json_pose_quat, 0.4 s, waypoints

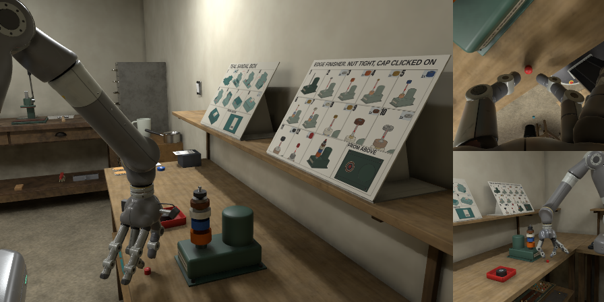R 435 209 52, 0 1 -100, -73 -68 0, 29, tips 0 -27 176, 30 125 157, 0 25 178, -30 125 157. Camera 264 -660 543, 42 88 -23, 90 -43 0
{"arm": {"position": [0.435, 0.209, 0.052], "rotation": [0.002, -0.917, 0.400, 0.003], "gripper": 0.029, "thumb": [0.000, -0.027, 0.176], "index": [0.030, 0.125, 0.157], "middle": [0.000, 0.025, 0.178], "ring": [-0.030, 0.125, 0.157]}}

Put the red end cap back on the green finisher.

{"arm": {"position": [0.436, 0.207, 0.026], "rotation": [0.000, -0.914, 0.405, 0.002], "gripper": 0.018, "thumb": [0.000, -0.021, 0.176], "index": [0.030, 0.126, 0.156], "middle": [0.000, 0.020, 0.178], "ring": [-0.030, 0.124, 0.157]}}
